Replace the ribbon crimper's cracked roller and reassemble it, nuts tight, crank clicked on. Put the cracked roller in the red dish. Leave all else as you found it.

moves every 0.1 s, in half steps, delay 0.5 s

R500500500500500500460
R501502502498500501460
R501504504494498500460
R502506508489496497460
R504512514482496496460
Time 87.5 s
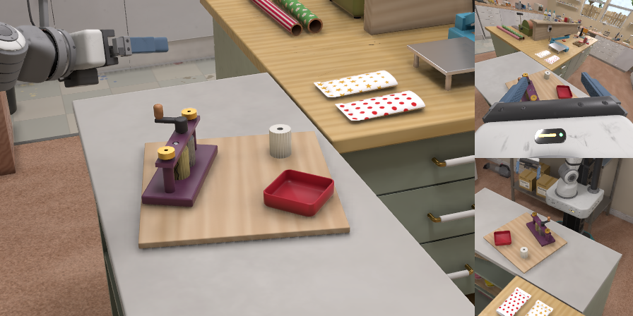C528 R462592521564526572576469443110e342541504

R503516520474494495460
R504518524469492494461
R504522524467490494500
R505524526465488495500
R505524526465486495500
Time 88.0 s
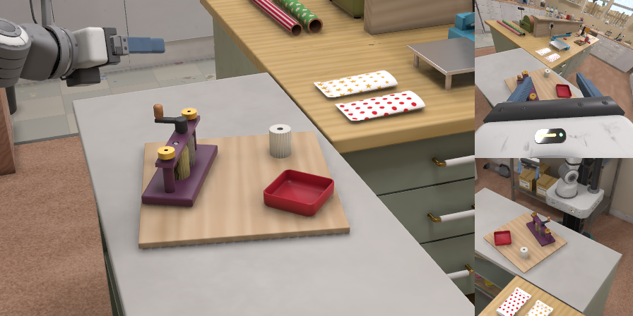C528 R462594522563530572577465447086e342541504

R505522526468486496500
R505522526468484496500
R505522526468482496500
R505524526468482496500
R505524526468482496500
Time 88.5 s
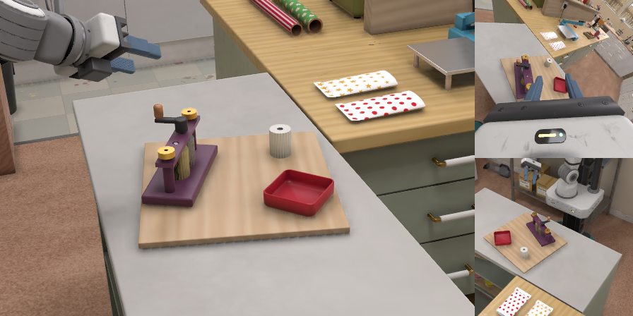C528 R464600529559548566579447468042e341541502

R505522526470482497500
R505522526471480499500
R505524526471478499500
R505524528471478499500
R505522528471478501500
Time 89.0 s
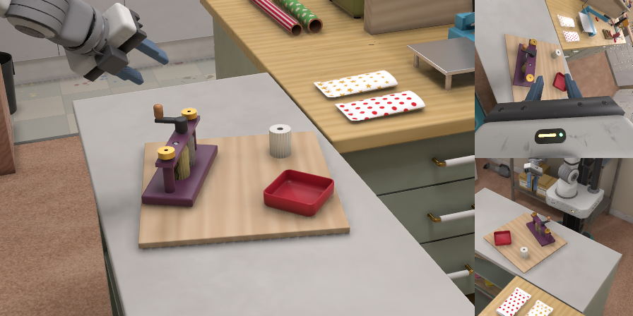C528 R465606536550565557579439499042e345540499

R505522526471478501500
R505524526473476501500
R505524526474474503500
R507522525474474505500
R507522527474474505500
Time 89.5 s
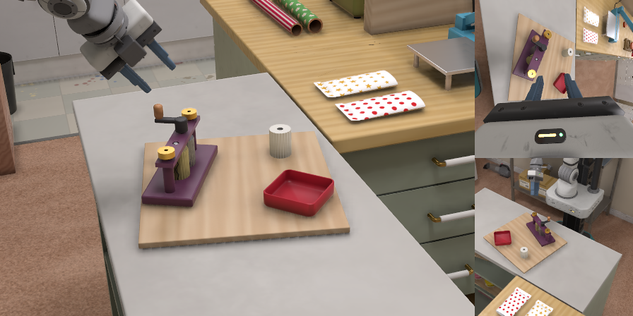C528 R466613544541579546576443532042e353539498

R505524528476474504500
R503524526477474506500
R505522526477472508500
R505522526477472508500
R505524528479472508500
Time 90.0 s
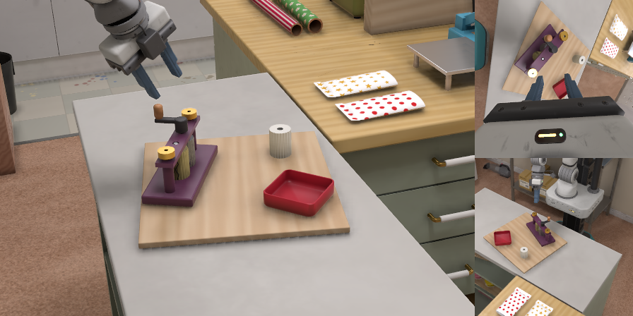C528 R468619551529590533566457562042e364539502

R505524526480472509500
R505524526480472511500
R505522526482472511500
R504520524484474510500
R503516520488478509500
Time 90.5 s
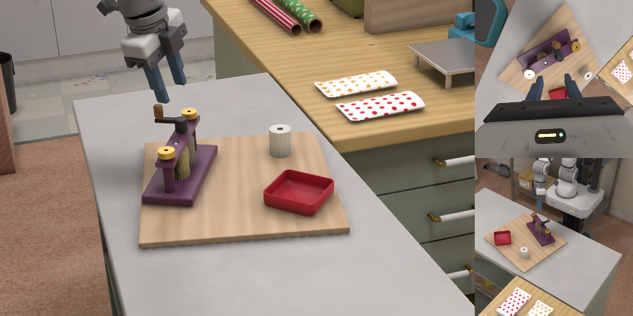C528 R469626558516597518549477584042e377542508

R502512514491484506500
R502508508495490503500
R501504504497494503500
hold
hold
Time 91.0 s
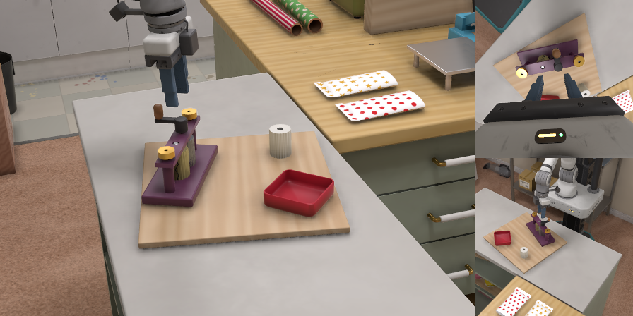C528 R470632565503600503526496596042e389546517

hold
R498520507502502499500
R495540514
R496546509
R499542502
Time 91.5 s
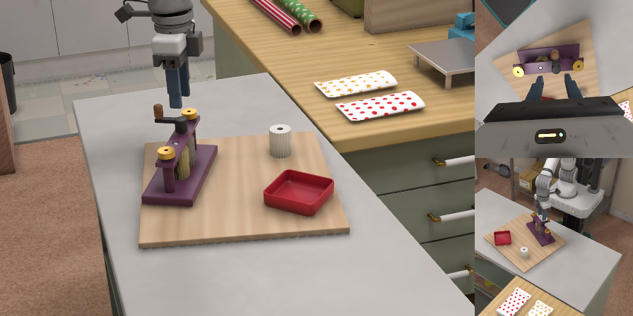C528 R471633566500600500519500598042e393548521

R500540500
R500538500
R500522500
R500506500
hold
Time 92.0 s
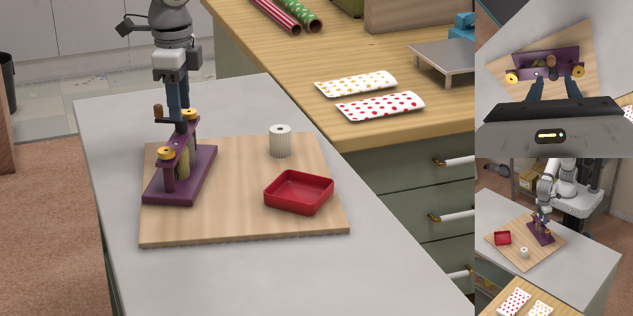C528 R470641568500600500520500598042e395549522

R500500500500500500460
R499500498500500500460
R499498498500500500460
R500498500500500500460
hold
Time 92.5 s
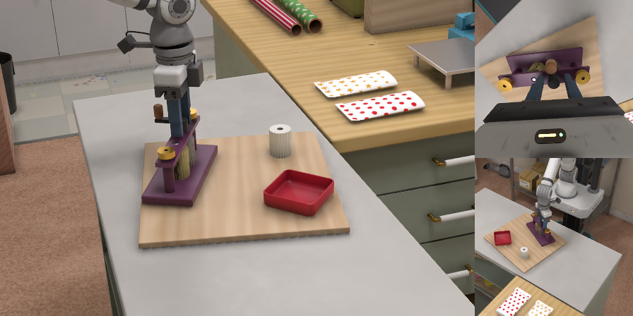C528 R470648568500600500520500598042e397550523

hold
hold
hold
hold
hold
R500492500
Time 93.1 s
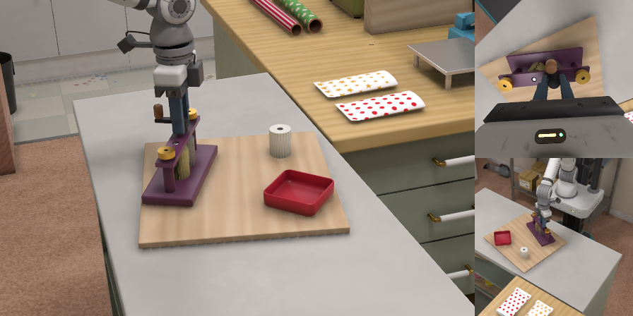C528 R470647568500600500520500598022e397550523

R500482500
R500472500
R499468498
R500480500
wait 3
R510496485497502497500
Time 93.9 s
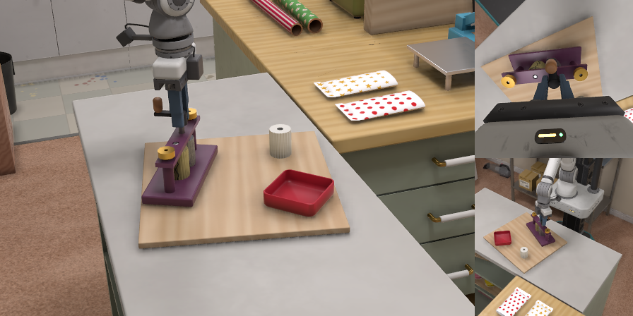C528 R470643568500600500520500598022e396550523

R522492467496504493500
R538494447495508489500
R550498429493512483500
R559504418492514479500
R559512416492514479500
R556530421493514481500
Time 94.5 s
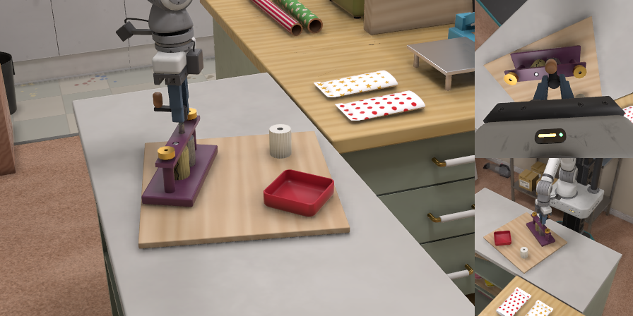C528 R471641567501600499521500598022e395549522

R553548428493514483500
R551560433493514483500
R547566434495512483500
R545568436495510483500
R546566438496508485500
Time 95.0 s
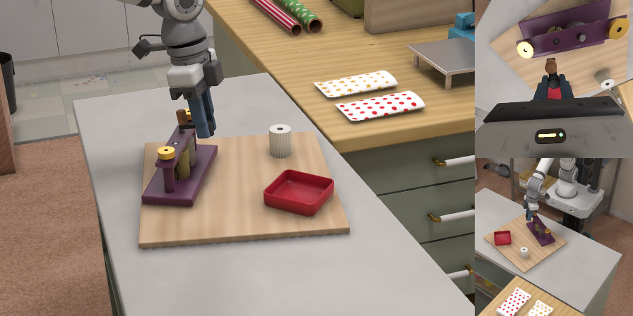C528 R484642548515599493531502595022e396548517

R537556451497506488500
R524540465497504490500
R512524482
R503514495
R500506500
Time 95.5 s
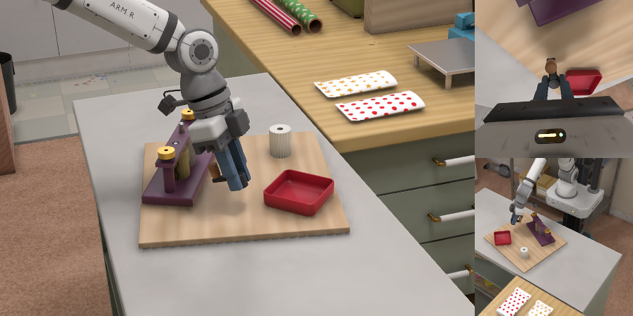C528 R497658529529595486542501591022e405552514

hold
hold
R500502500500500500512
hold
hold
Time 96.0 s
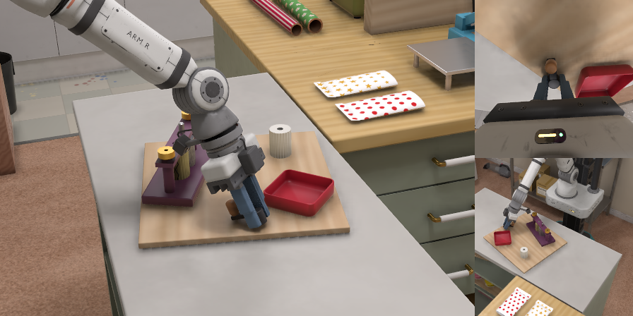C528 R503668521535592483545499589022e411556513

hold
hold
hold
hold
hold
R500484500
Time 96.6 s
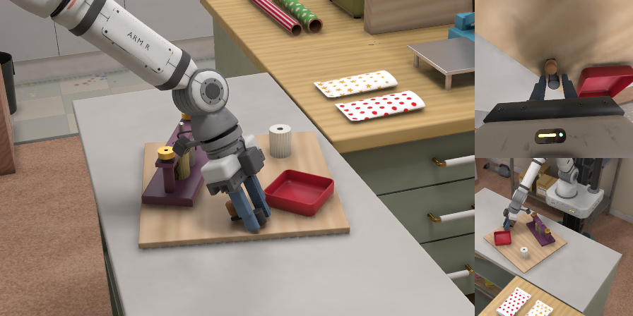C528 R503668521535592483545500589032e411556513

R498466501500502500508
R495440503502506499500
R489420505506510500500
R478414512511520503500
R467418517514528505500
R457436526516532506500
R450454530517532508500
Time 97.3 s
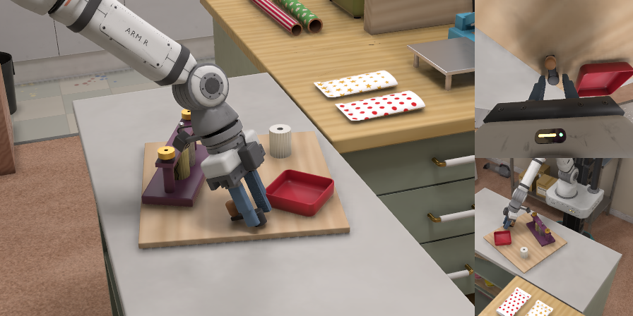C528 R503666521535592483545499589034e410555513

R448476530516532512500
R446492531516532512500
R446500531516532512500
R446500531514532513500
R446500531512534513500
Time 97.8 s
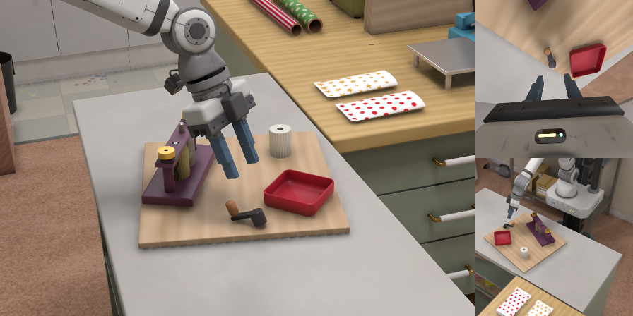C528 R496644525529595486563492577042e397548511

R446502531512534513500
R448500530511532512500
R450500530509532512500
R457500526507534513500
R468502519507534511500
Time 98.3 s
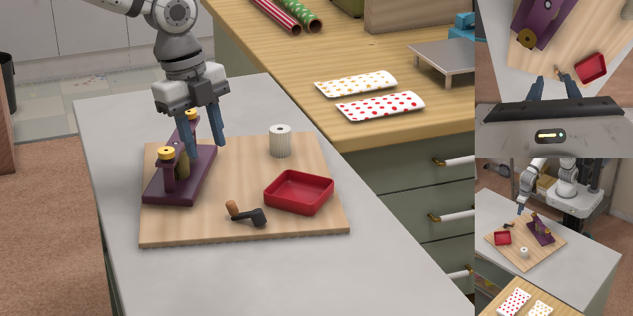C528 R482641534516598492584491553042e391546511

R480506511504528507500
R489510505503522503500
R497508503
R500502500500504500500
hold
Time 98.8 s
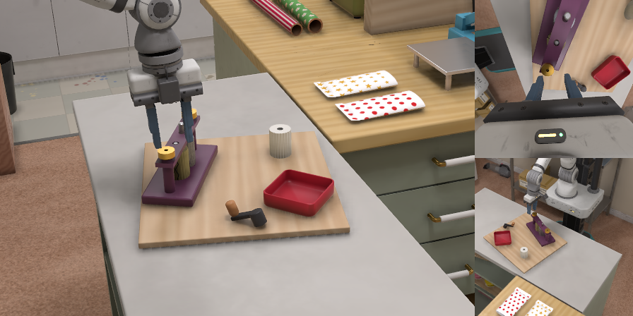C528 R468641542503600498597497523042e387544511

hold
R500510500500498500500
R500522500500496500500
R500528500500496500500
R500526500
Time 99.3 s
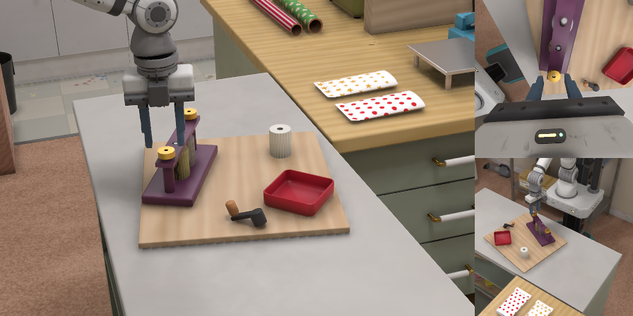C528 R465642544500600500600500507042e387544511

hold
R500504500
hold
R500500500500498500483
hold
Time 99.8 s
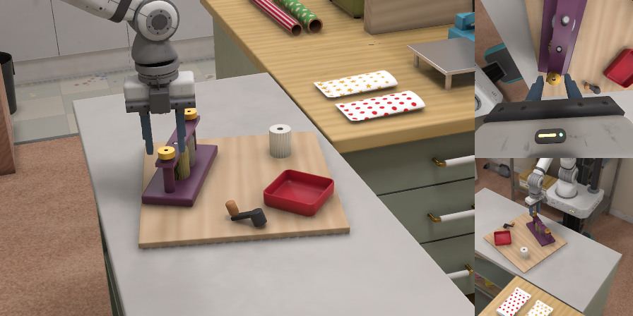C528 R466646544500600500600500508042e388545512

hold
hold
hold
hold
R499498498500502500496
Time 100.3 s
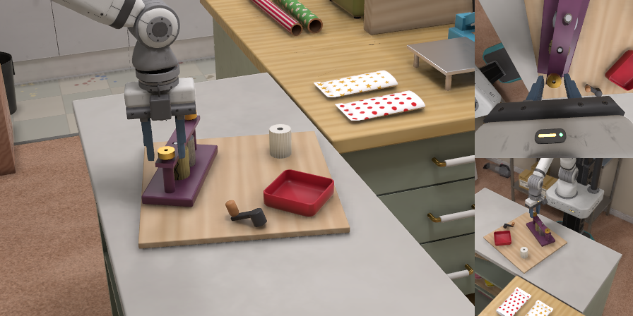C528 R465648544500600500600500509036e389545512

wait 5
R499498498499456498500
R499498498499412498500
R500498500498396501500
R498498501498396501500
R498498501498396499500
R498498501498396501500
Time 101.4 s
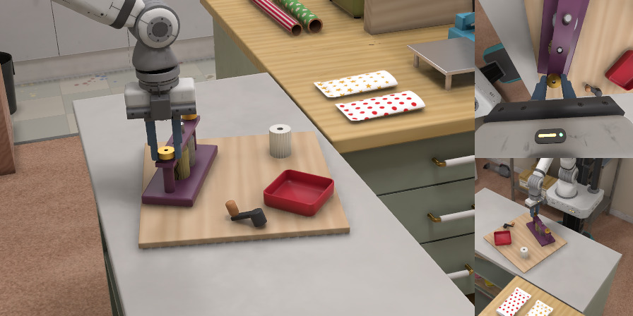C528 R465648544500600500599500513027e389545512

R498498501498394501500
R498498501498394501500
R498498501498396501500
R498498499498396501500
R498498499498394501500
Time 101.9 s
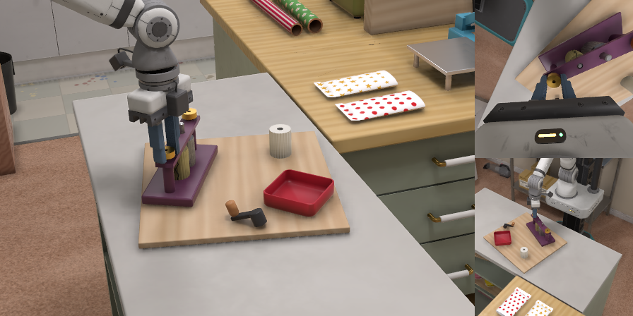C528 R466648544500600500545500589027e389545512

R498498499498394501500
R498498499498396499500
R498498499498396499500
R499498498498396499500
R499498498498394501500
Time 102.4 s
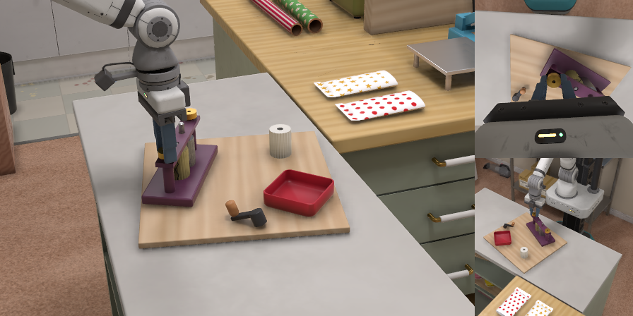C528 R466648544500600500450500587027e389545512

R499498498498394499500
R499498498498396499500
R499498498498396499500
R499498498498394501500
R499498498498394501500
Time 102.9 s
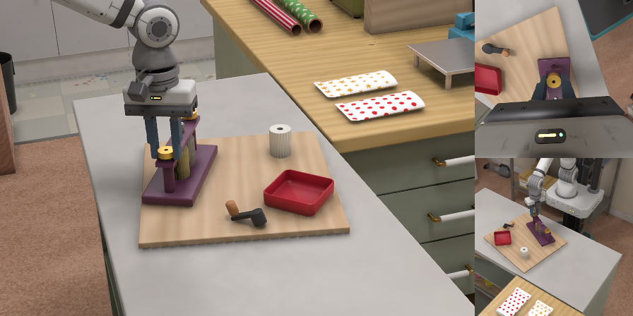C528 R465648544500600500400500506027e389545512

R499498498499396498500
R499500498499396498500
R500498500498402501500
R500500500498438501500
hold
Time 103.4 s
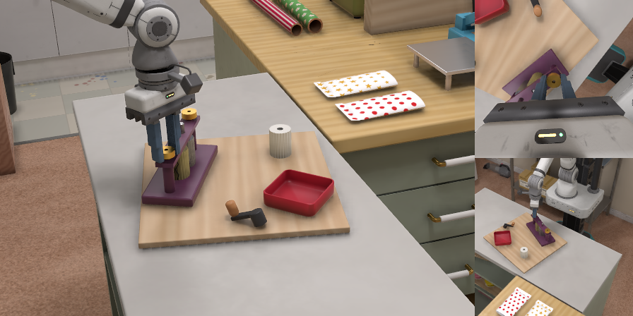C528 R465648544500600500440500420027e389545512

hold
hold
R500500500500500500510
R500500500500500500507
hold
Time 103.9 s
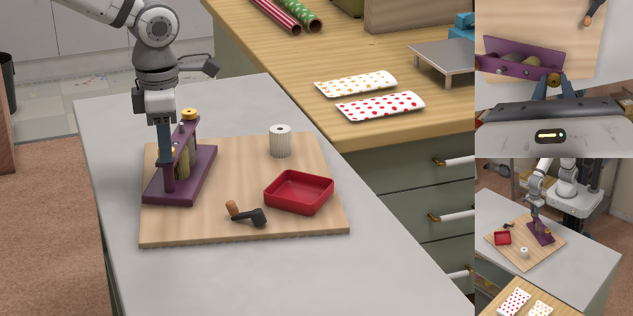C528 R465648544500600500513500401027e389545512

hold
R500498500500526500500
R500498500500570500500
R500500500502598499500
R500500500502608499500
R499500498500610500500
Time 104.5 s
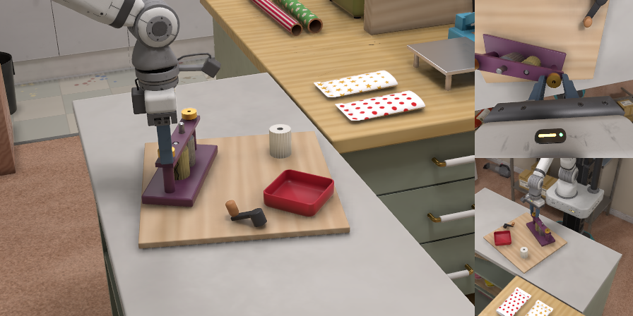C528 R465648544500600500513500401034e389545512

R500500500500610500500
R500500500502610499500
R500498500502610499500
R500498500502610501500
R500500500502610501500
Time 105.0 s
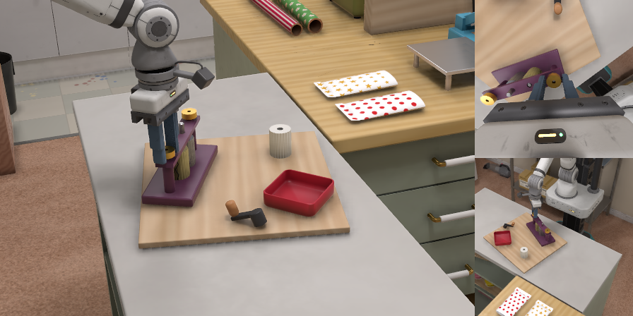C528 R465648544500600500450500413034e389545512

R500500500500610500500
R500500500500610500500
R500500500502610501500
R499500498502610501500
R500500500500610500500
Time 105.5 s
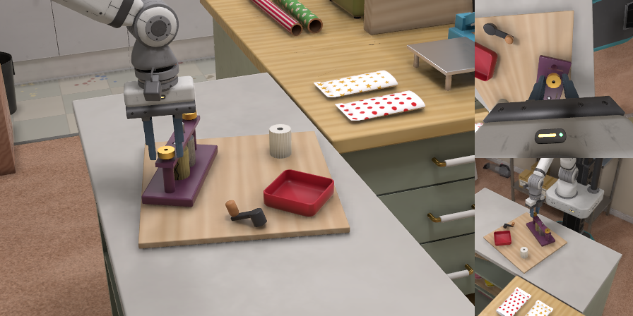C528 R465648544500600500400500499034e389545512

R498500501500610500500
R500500500502610499500
R500498500502610499500
R500498500502610499500
R500500500502610499500
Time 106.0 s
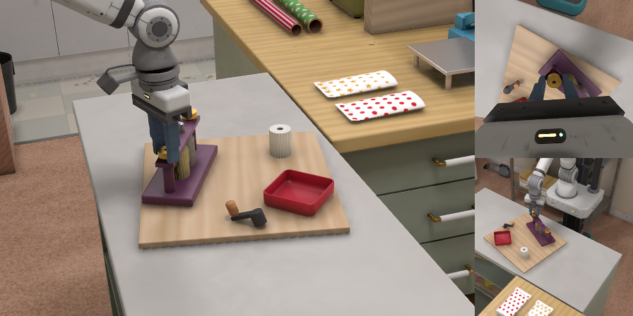C528 R466648543500600500448500586034e389545512

R500500500502610501500
R500500500502610501500
R500500500500610500500
R500500500500610500500
R500498500502608499500
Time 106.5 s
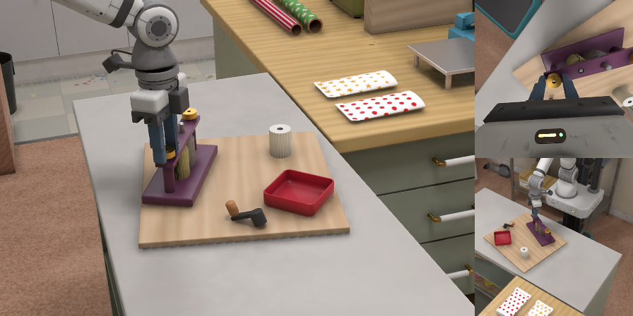C528 R465648544500600500548500588034e389545512

R500498500502610499500
R500500500502610499500
R500500500502610499500
R499500498501586502500
R498500501500540500500
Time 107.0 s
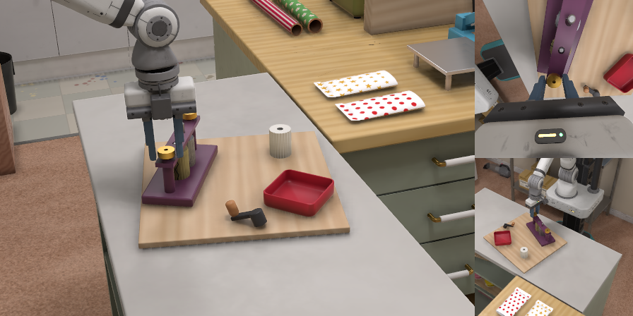C528 R465648544500600500600500503034e389545512

R500500500500510500500
hold
R500500500500500500491
hold
hold
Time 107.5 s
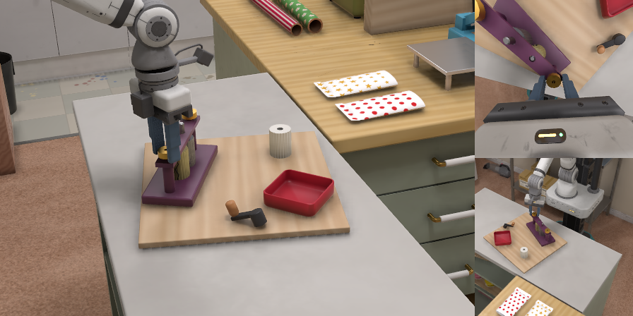C528 R465648543500600500560500420034e389545512

hold
hold
hold
R500498500500474500494
R500498500500430500500
